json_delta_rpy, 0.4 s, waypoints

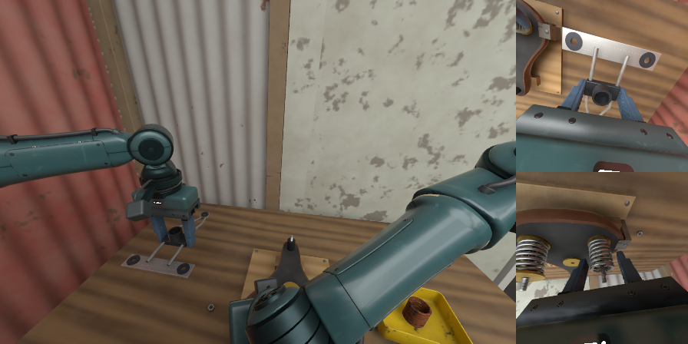R 324 46 106, 55 20 -81, -34 94 -1, 52. L 384 245 182, 1 0 -100, -1 100 0, 56. Base. Camera 121 17 468, 90 17 -40, 18 -98 0

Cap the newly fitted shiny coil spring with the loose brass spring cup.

{"right": {"position": {"x": 13.3, "y": -13.0, "z": 59.5}, "rotation": {"roll": -3.1, "pitch": 9.7, "yaw": -5.9}, "grip": 0.53}, "left": {"position": {"x": -0.3, "y": -0.1, "z": 0.9}, "grip": 0.41}, "base": {"forward": -0.2, "left": 0.1, "turn_left": 0.0}}
